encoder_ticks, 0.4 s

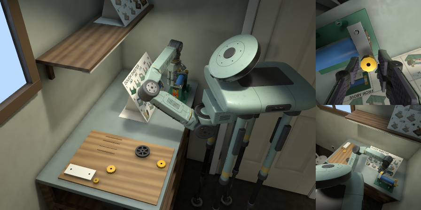R joints 12 118 64 105 55 105 99, 334 -384 171, 0 0 -100, 73 68 0, 32. Torso joints 585. Base. Camera 653 1026 1082, -13 -78 -61, -99 14 3
2186,3391,2777,3242,2678,3238,3172,32,585,0,0,2048

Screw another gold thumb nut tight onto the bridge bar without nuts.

2184,3396,2782,3238,2674,3236,2598,32,586,0,0,2048
